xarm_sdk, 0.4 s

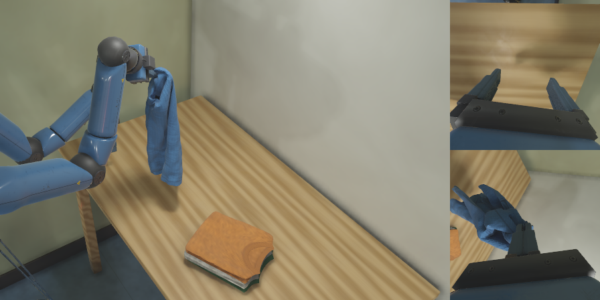R 610 125 1313, 59 49 -64, 22 67 71, 5. L 518 387 892, 0 0 -100, 0 100 0, 94. Base. Camera 222 -1012 2016, 38 67 -64, 89 -45 6
right.set_servo_cartesian([610.5, 125.4, 1312.5, 132.0, 16.7, 144.3])
right.set_gripper_position(43)
left.set_servo_cartesian([518.1, 387.5, 892.3, -180.0, 0.0, -180.0])
left.set_gripper_position(850)
base.move(0.0, 0.0, 0.0)

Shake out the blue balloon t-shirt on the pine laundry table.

right.set_servo_cartesian([611.8, 127.7, 1378.0, 122.1, 10.0, 133.0])
right.set_gripper_position(32)
left.set_servo_cartesian([518.0, 387.4, 892.4, -180.0, 0.0, -180.0])
